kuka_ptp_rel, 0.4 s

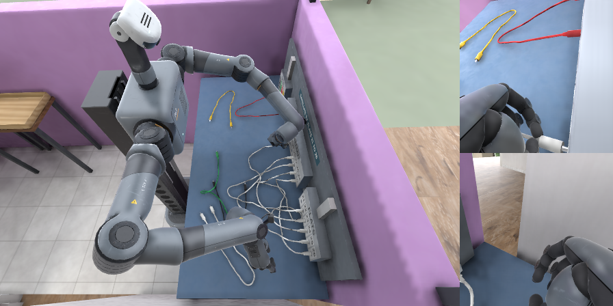R joints 91 111 -121 118 -135 55 -39, 444 -482 143, 40 11 -91, 9 -99 -8, 6, tips 17 31 108, 25 62 109, 6 44 75, -13 40 66. L joints 77 22 -90 57 -103 89 8, 576 52 60, 39 -6 -92, 59 -75 30, 0, tips 13 -37 107, 24 -50 109, 6 -45 63, -14 -43 57. Torso joints 757. Base. Camera 334 -569 984, -3 53 -85, 100 -1 -4

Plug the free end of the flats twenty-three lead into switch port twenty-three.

R: PTP_REL {A1 -0.03, A2 -0.32, A3 -0.02, A4 -0.28, A5 0.13, A6 -0.06, A7 0.03}
R: GRIP(5.8)
L: PTP_REL {A1 0.31, A2 -0.72, A3 -0.08, A4 -1.33, A5 -0.38, A6 -0.25, A7 -0.25}
